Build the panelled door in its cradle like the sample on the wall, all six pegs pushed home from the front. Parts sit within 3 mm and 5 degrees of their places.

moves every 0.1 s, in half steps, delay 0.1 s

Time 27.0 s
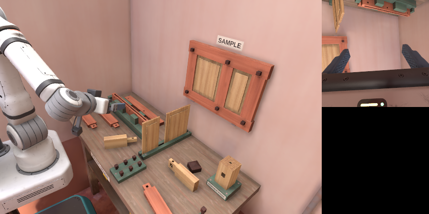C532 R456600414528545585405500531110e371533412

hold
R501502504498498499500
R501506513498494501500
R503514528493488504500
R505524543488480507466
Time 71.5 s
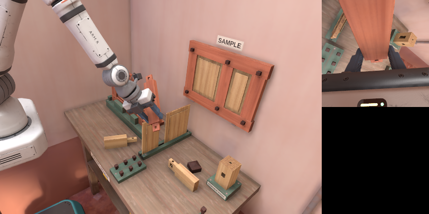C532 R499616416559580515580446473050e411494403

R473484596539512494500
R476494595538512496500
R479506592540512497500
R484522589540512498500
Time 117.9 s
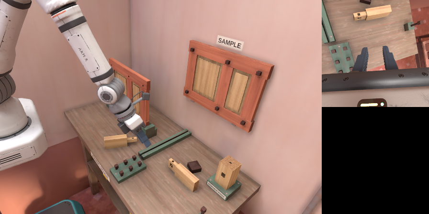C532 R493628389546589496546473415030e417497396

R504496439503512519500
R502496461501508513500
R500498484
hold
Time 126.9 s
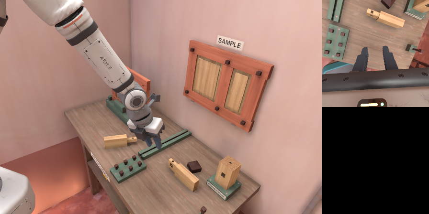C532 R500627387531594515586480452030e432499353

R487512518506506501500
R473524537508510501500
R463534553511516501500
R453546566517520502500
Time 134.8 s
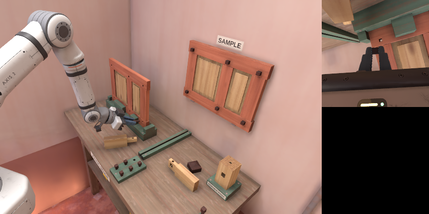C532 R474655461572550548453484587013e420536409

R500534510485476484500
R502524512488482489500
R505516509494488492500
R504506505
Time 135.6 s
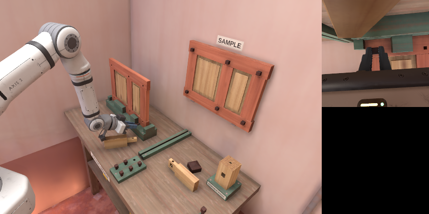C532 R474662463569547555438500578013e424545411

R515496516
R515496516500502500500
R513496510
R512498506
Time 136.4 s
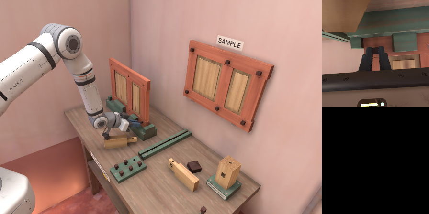C532 R478662467570547554439500579013e425545411

R509500505
R511500507
hold
hold
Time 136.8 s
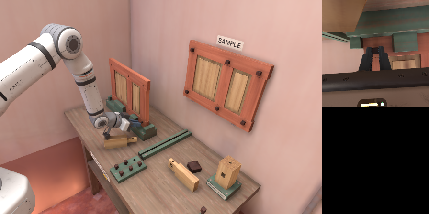C532 R479662467569547554438500579013e426546411

R505500503
hold
R511500507
R517500512
R521500514
R521500514
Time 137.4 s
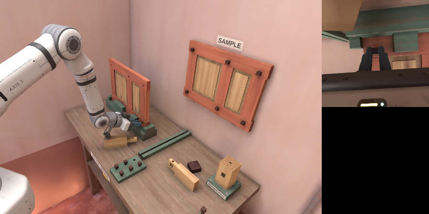C532 R480662468569547554438500579013e426546411

R521502514
R520502512
hold
hold
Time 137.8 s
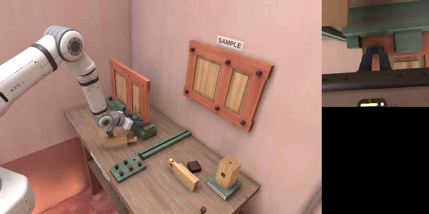C532 R482662470569547555438500579013e427547411

R507500502
R502500499502502499510
R500500500502502499508
hold
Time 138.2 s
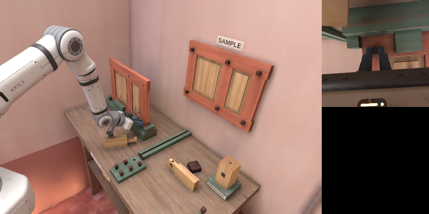C532 R482662470569547555438500579013e427547411

hold
R498500497
R491498492
R483498485
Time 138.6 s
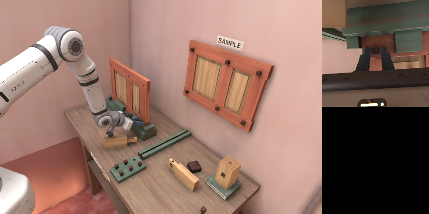C532 R482662470570547554439500579021e427547411

R481494477502504503500
R485488471503512507500
R498480468509520511500
R507474467512526516500
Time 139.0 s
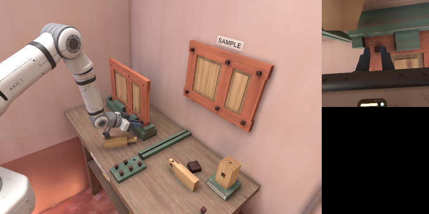C532 R479661466571547552442497581021e425544410

R512472464515530519500
R512470467515532519500
R509472467515532519500
R509474467515532519500
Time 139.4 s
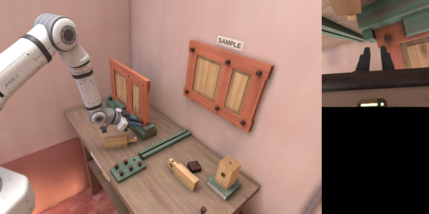C532 R481655459574551543460483590021e424537408

R508474465517532517500
R507474467517532517500
R503476469518532519500
R502476470518532519509
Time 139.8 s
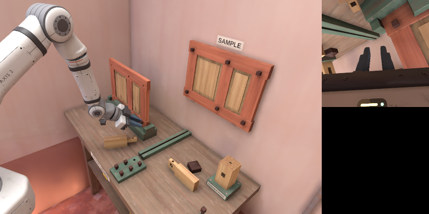C532 R482651453576556534481470593021e423530404

R501476469518532516500
R499478470518532516500
R499478470517530517500
R499480470516530520500
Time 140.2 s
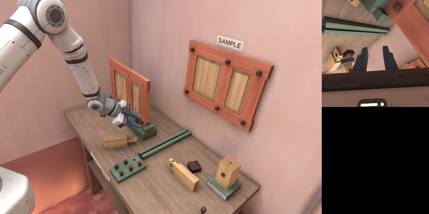C532 R483645446574563523509456589030e421524400

R499480470516530520500
R499482473516532520500
R500484472515532519500
R503484472515532519500
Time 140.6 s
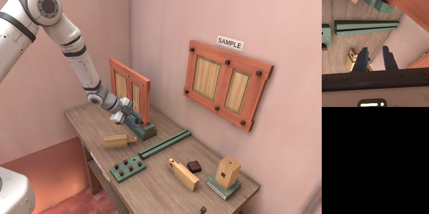C532 R482642440569571516534449579030e421518394

R503486472515530519500
R500486474517530517500
R500486474517532517500
R500486477518532516500
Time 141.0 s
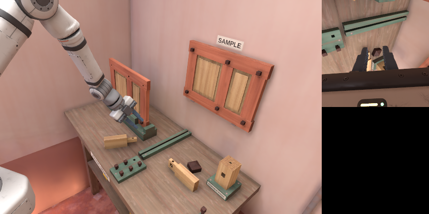C532 R483639435563577510554447565030e421513389

R498488478518532516500
R498490478518532516500
R499490480518532516500
R499490480518532516500
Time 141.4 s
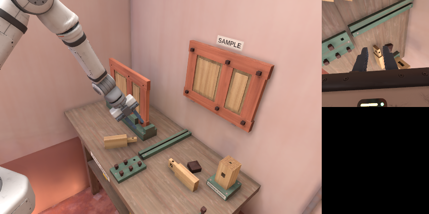C532 R482636430554584506575448541030e422509385

R499492480518532516500
R499496480518530516500
R502498480518530516500
R502498480519530518500
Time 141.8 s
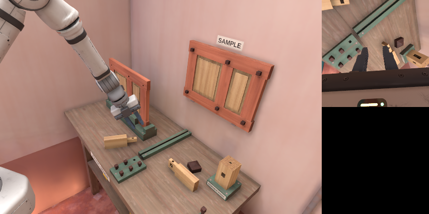C532 R482635426546589506587454516030e423507380

R501500479519530518500
R503502478519530518500
R503504478520530515500
R503508478521532514500
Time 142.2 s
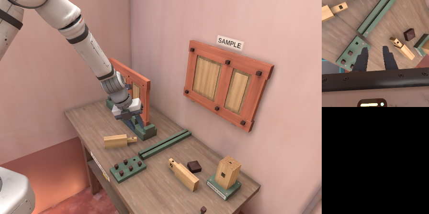C532 R482635422538592509593463494030e425505376

R503512478520532512500
R504520479518532513500
R503528482518532513500
R505536483518534513500
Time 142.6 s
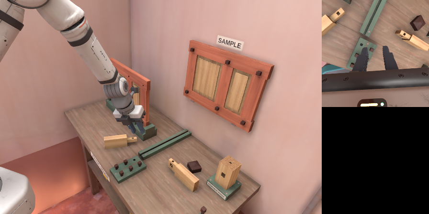C532 R483637417531594516591476465030e428505372

R505546483517534512500
R505556483516534510500
R502564483514534512500
R502570483513536510500
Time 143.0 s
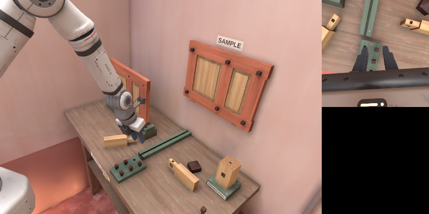C532 R484646414527594521581489442030e435510373

R502574480509534508500
R502572480507530505500
R502556486502520503500
R501538492501510502500
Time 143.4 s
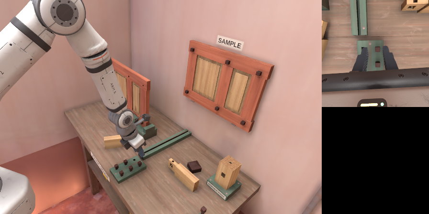C532 R485659411526594521567498426030e443519377

R500518497
hold
R500498500
hold
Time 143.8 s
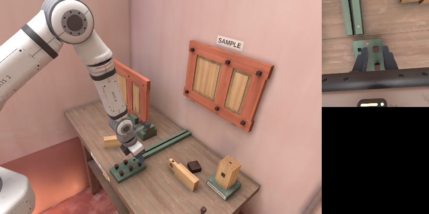C532 R485666409526594521562500422030e446523378

hold
R500504500
R500512500
R499524498
R499532498501500502500
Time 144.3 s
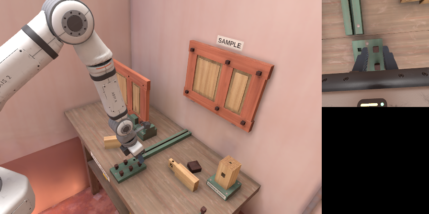C532 R485667409526594521562500422030e446524379

R499530498
R500520500
R500510500
hold
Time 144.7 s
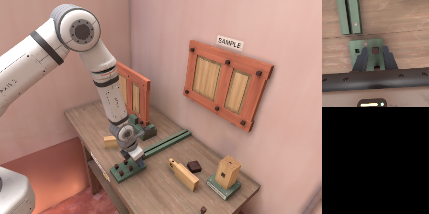C532 R485672409526594521562501422030e449529380

hold
R499500498500500500470
hold
hold
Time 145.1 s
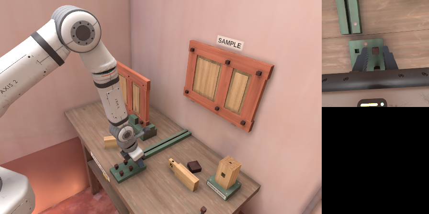C532 R485673409526594521562501422027e449529380

hold
hold
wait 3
R500488500
R500472503
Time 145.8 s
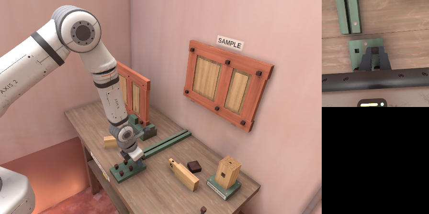C532 R485673409526594521562501422013e449529380

R492446512506506498500
R480428523512514496500
R471418534521522494500
R461420541526526494500
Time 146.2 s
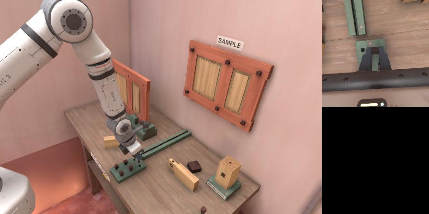C532 R483664411528593524559503419013e444521379

R457428542529528495500
R454434542531526493500
R454444542532526495500
R454452542532524495500
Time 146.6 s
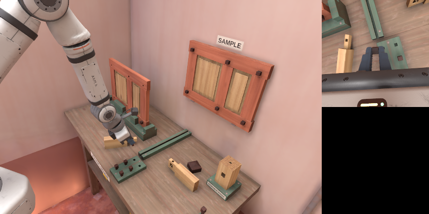C532 R474649420537586535543517411013e432511378

R454464542532524495500
R454474545533524494500
R455484546535522495500
R455494546533520494500
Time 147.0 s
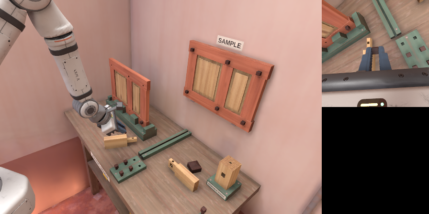C532 R465641428548575546528536411013e422507381

R455500546533522494500
R455504549533522494500
R458508549533522494500
R459510548533522494500
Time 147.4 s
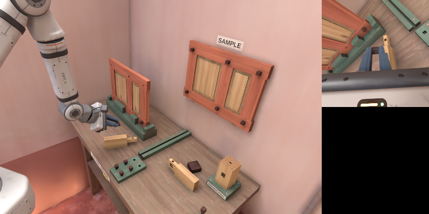C532 R456640438558561554516556419013e415513393

R462514548533522494500
R464516552535522495500
R469520551535522495500
R472520551535522493500
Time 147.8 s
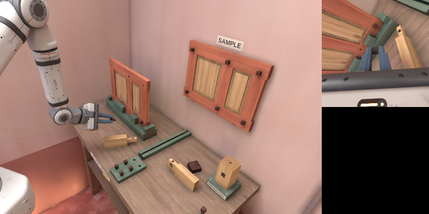C532 R448643448569545556507573432013e405524406

R474522551534522491500
R478524553533522494500
R487526557533520494500
R493528562533520494500
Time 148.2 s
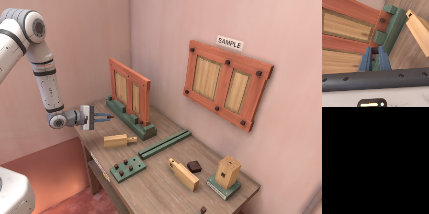C532 R443648459580529553502587451013e395539418

R502532567533522494500
R512534570535522495500
R523534571535520495500
R533534571535518495500
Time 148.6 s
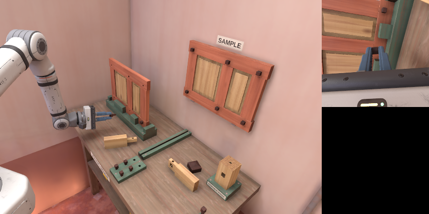C532 R443653470587515547500595470013e390556425

R540530566532518498500
R543526557527516499500
R538516544520510499500
R527508527510504500500
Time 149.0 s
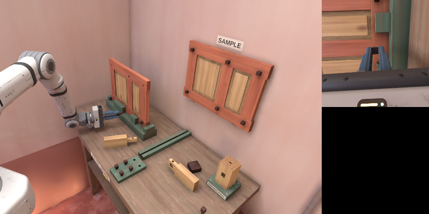C532 R449660485593503536500600494013e392574428

R514500514
R505498503500500500500
hold
hold
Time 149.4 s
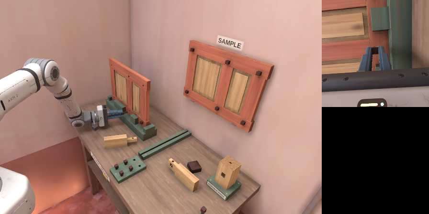C532 R454661490595500533500600500013e394579428

R506500508
R514502514503500500500
R517502515
R513502510
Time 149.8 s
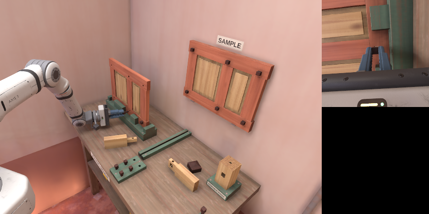C532 R456662491595500532500600501013e395580428

R508498507
R507496505
R505500503
R505504503
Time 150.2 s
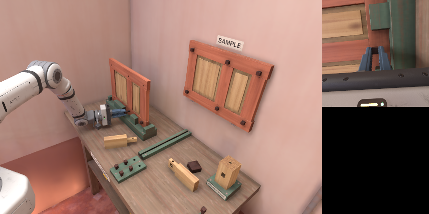C532 R458662493595500532500600501013e396581428

R509504505
R511500507
hold
hold
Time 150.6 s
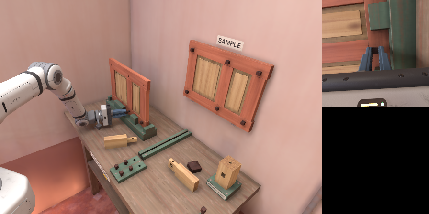C532 R458662493595500532500600502013e397582428

hold
R511498507
R516500510
R521500514
R521500514
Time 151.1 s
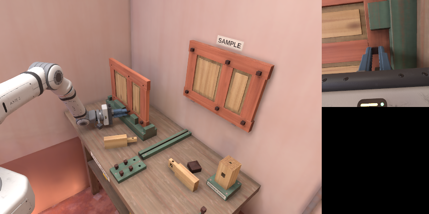C532 R460662494595500532500600501013e397583427

R520500512
R517500509
hold
R512500506
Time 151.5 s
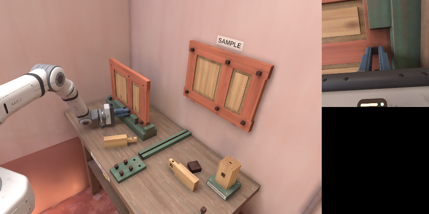C532 R462662496595500532500600501013e399584427

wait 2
R507500502
R500500500500498500510
R500500500500498500508
hold
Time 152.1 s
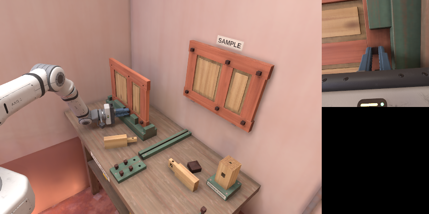C532 R462662496595500533500600501013e399584427

hold
hold
hold
hold
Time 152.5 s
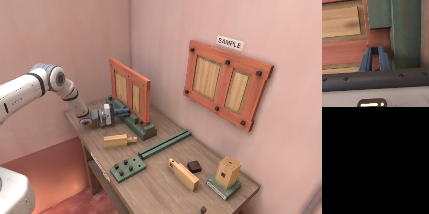C532 R462662496594500533500600501015e399584427

hold
R496498498
R488498492
R480498485498500501500
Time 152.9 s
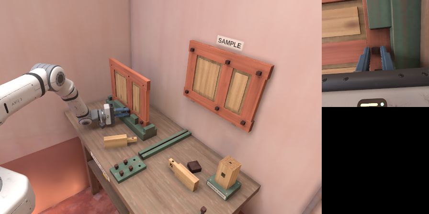C532 R462662496594500533500600501021e399584427

R479492473492498499500
R483480465485494497500
R491470456473490496500
R497464451466486496500
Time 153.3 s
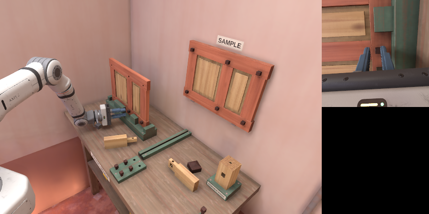C532 R457659490593501536501600494021e397578427

R499462444463484496500
R501460440463482499500
R498462437463482499500
R499462434463482499509
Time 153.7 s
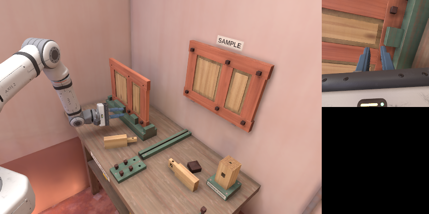C532 R457652479588510546505595469021e400560424

R498466430463482502500
R498466427464482503500
R500468426465482505500
R500472426464482506500
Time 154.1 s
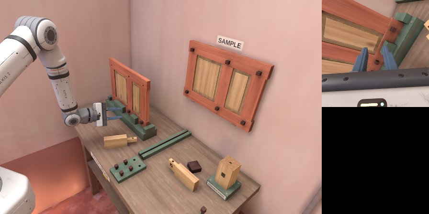C532 R457645464581524553510584446030e404542417

R504474428465480507500
R506476431465480510500
R513478436465480510500
R515480439465480510500
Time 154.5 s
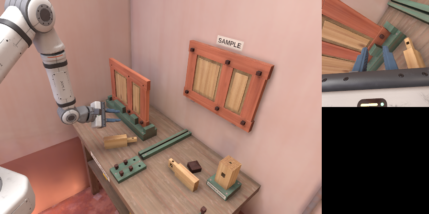C532 R457640449572542555515569429030e410525406

R518484442466480509500
R518488442466480509500
R518494445465478507500
R517498445465478507500
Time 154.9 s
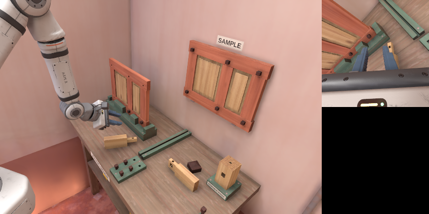C532 R461637437561559553523551417030e416512392

R519502447466478509500
R517508448465480510500
R517516451465480510500
R517526453466478509500
